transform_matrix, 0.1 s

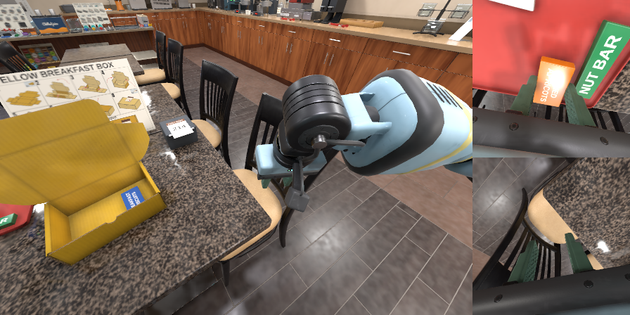R 467 -90 910, 26 2 -97, -11 99 -1, 40. L 446 716 794, -11 18 -98, -86 -52 0, 41. Base. Head 0 44. Camera 225 0 1220, 72 0 -69, 0 -100 0
right matrix: -0.960 -0.110 0.259 0.467 -0.109 0.994 0.018 -0.090 -0.259 -0.011 -0.966 0.910; gripper: 0.040
left matrix: 0.503 -0.857 -0.112 0.446 -0.838 -0.515 0.182 0.716 -0.213 0.002 -0.977 0.794; gripper: 0.041
base: 0.000 0.000 0.000
head: 0.000 0.767

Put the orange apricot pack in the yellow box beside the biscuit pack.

right matrix: -0.960 -0.110 0.259 0.467 -0.109 0.994 0.018 -0.091 -0.260 -0.011 -0.966 0.910
left matrix: 0.461 -0.881 -0.107 0.441 -0.863 -0.473 0.174 0.710 -0.204 0.012 -0.979 0.833; gripper: 0.034
